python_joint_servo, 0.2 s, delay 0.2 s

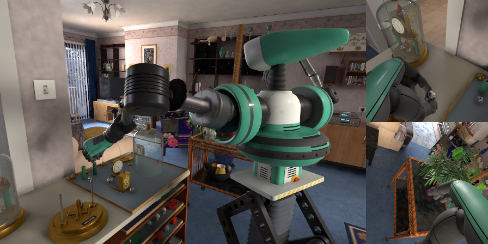R joints 101 78 -40 99 -94 112 -163, 380 -426 1332, 0 -1 -100, 100 -1 0, 96, tips 15 -12 123, 21 106 124, 4 106 125, -13 107 122, -28 104 102. L joints 49 115 -67 123 42 -56 138, 380 579 1001, 51 0 -86, -1 -100 -1, 7, tips 15 -31 124, 15 -62 125, 7 -45 63, -10 -43 56, -22 -42 51. Torso joints 297. Base. Camera -447 641 1332, 85 -48 -22, -48 -87 4
right.servo_j([1.771, 1.356, -0.694, 1.722, -1.642, 1.956, -2.836])
right.gripper.move(0.096)
right.move_thumb(0.015, -0.012, 0.123)
right.move_index(0.021, 0.106, 0.124)
right.move_middle(0.004, 0.106, 0.125)
right.move_ring(-0.013, 0.107, 0.122)
right.move_little(-0.028, 0.104, 0.102)
left.servo_j([0.853, 2.011, -1.165, 2.140, 0.732, -0.974, 2.411])
left.gripper.move(0.007)
left.move_thumb(0.015, -0.031, 0.124)
left.move_index(0.015, -0.062, 0.125)
left.move_middle(0.007, -0.045, 0.063)
left.move_ring(-0.010, -0.043, 0.056)
left.move_little(-0.022, -0.042, 0.051)
torso.move(0.297)
base.move(0.000, 0.000, 0.000)

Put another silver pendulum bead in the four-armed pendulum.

right.servo_j([1.772, 1.353, -0.694, 1.722, -1.643, 1.957, -2.835])
left.servo_j([0.898, 2.247, -1.260, 2.274, 0.774, -1.006, 2.544])
left.gripper.move(0.000)
left.move_thumb(0.016, -0.043, 0.120)
left.move_index(0.017, -0.051, 0.121)
left.move_middle(0.007, -0.045, 0.062)
left.move_ring(-0.011, -0.043, 0.056)
left.move_little(-0.021, -0.041, 0.051)
